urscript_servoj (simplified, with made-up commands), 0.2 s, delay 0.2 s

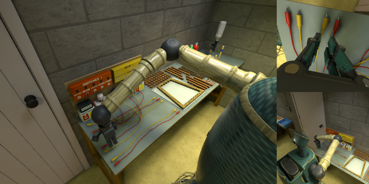R joints 101 -9 69 94 -79 -72 11, 535 318 60, 0 -9 -100, 100 -3 0, 20. Torso joints 621. Camera 99 458 762, 63 -46 -63, -59 -81 1
servoj([1.7677, -0.1628, 1.2005, 1.6415, -1.3702, -1.2555, 0.1869])
rq_move(209)
set_torso([0.621])

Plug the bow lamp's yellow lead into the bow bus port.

servoj([1.7568, -0.1678, 1.1891, 1.6386, -1.3849, -1.2373, 0.1436])
